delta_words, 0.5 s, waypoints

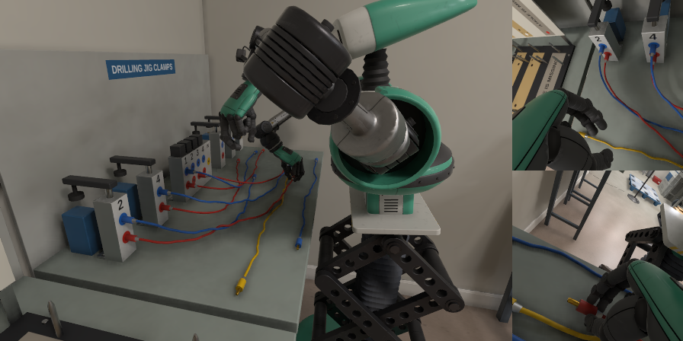R 140 431 1070, 8 99 12, 94 -3 -35, 9, tips 15 34 124, 23 59 125, 6 57 124, -10 40 63, -21 40 57. L -31 184 692, 20 96 19, 84 -27 47, 25, tips 15 -27 124, 24 -66 125, 6 -67 125, -10 -40 66, -22 -39 60. Base. Camera 1310, 0 35 94, 100 0 0

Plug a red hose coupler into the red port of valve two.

R left 50 up 53 away 6 ccw 11 tipleft 3 close 9t502520493i499490497m500491496r500501495l500501496 L right 0 close 1t500500500i500499500r500500500l500500500 B500500500
